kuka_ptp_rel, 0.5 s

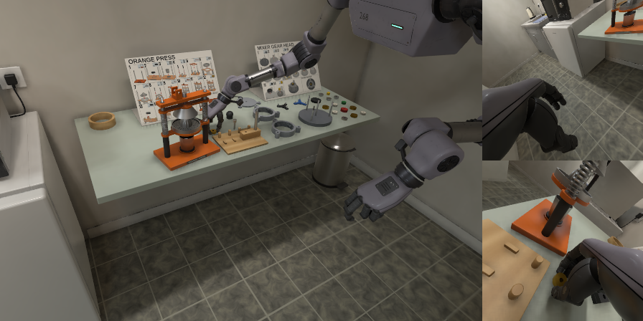R joints -9 32 77 52 -36 -29, 387 -479 796, 0 0 -100, 98 18 0, 23, tips 15 25 125, 22 63 126, 5 64 125, -11 40 66, -27 38 60. L joints -48 12 139 15 -60 5, 200 256 947, -14 -15 -98, -99 10 12, 59, tips 15 -9 124, 24 -84 125, 5 -84 126, -11 -40 66, -27 -37 60. Torso joints 690. Base. Camera 713 649 1479, -31 -75 -58, -94 35 6

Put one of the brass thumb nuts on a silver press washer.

R: PTP_REL {A1 -0.02, A2 0.07, A3 0.18, A4 -0.11, A5 -0.10, A6 0.21}
R: GRIP(5.4)
R: SET_thumb({thumb_x 1.4, thumb_y 14.4, thumb_z -3.9})
R: SET_index({index_x -1.2, index_y -3.8, index_z -1.7})
R: SET_middle({middle_x 0.0, middle_y -6.5, middle_z -2.3})
R: SET_ring({ring_x 0.0, ring_y 0.5, ring_z -5.1})
R: SET_little({little_x 0.0, little_y 0.1, little_z -2.6})
